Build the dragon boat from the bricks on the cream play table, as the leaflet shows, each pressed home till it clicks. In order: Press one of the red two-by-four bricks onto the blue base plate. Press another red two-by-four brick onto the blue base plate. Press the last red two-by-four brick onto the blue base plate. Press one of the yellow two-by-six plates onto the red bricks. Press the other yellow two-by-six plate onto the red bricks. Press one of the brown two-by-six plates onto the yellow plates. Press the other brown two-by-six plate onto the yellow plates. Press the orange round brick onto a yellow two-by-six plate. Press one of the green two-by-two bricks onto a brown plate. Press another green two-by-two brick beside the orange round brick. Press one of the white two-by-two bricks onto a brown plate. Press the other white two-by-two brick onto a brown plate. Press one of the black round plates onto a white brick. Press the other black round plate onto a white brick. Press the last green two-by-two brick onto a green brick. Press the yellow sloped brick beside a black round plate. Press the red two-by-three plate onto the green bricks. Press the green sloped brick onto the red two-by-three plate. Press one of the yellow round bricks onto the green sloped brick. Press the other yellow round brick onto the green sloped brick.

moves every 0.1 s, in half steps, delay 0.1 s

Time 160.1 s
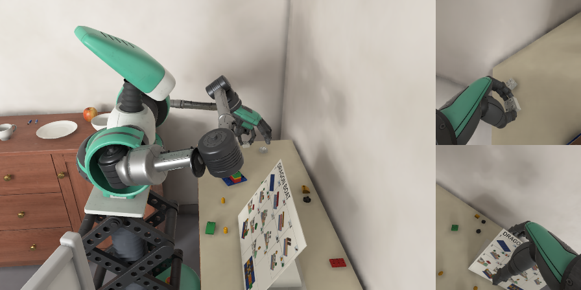C530 R522656531499600500600501503096t515488623i521606624m504606625r487607622l472604602e499617444 L527728649499600500404499472026t515474624i524434625m507434626r490457556l478458551e420667639

L486484476500498500500
L478482458500496500500
L470484444500494500500
L460484429500492500500
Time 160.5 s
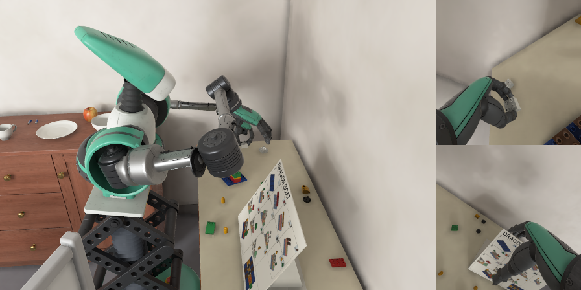C530 R522656531499600500600501503096t515488623i521606624m504606625r487607622l472604602e499617444 L523724641499600500405499470026t514474624i524434625m507434626r490457556l478458551e415669638

L455486419500490500500
L452488415499490502500
L452492415499490502500t504470490
L455494419499490502500e476512486
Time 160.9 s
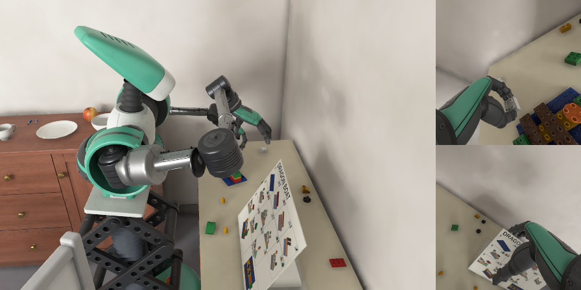C530 R522656531499600500600501503096t515488623i521606624m504606625r487607622l472604602e499617444 L513721623499600500407499462026t515475624i524434625m507434626r490457556l478458551e407674633

L460498426499492502500
L466504439499494502500
L474510453500496500500
L484516472500498500500
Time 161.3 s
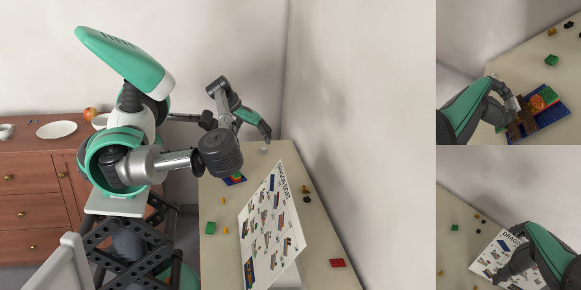C530 R522656531499600500600501503096t515488623i521606624m504606625r487607622l472604602e499617444 L505722609499600500410500457026t515475624i524434625m507434626r490457556l478458551e404677630

L493518489
L499512497499500502500
L500504500
Lt503471490i499514496
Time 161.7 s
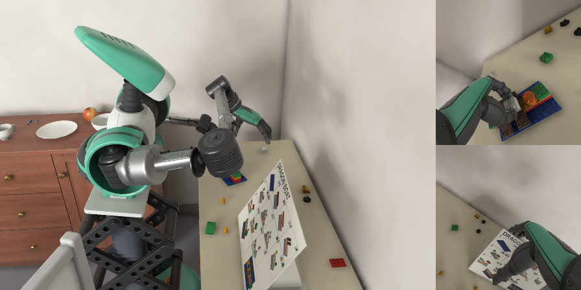C530 R522656531500600500600500503096t515488623i521606624m504606625r487607622l472604602e499617444 L505724608499600500410499457026t515475624i524434625m507434626r490457556l478458551e403677629

hold
hold
L501510503500498500500
L502520504
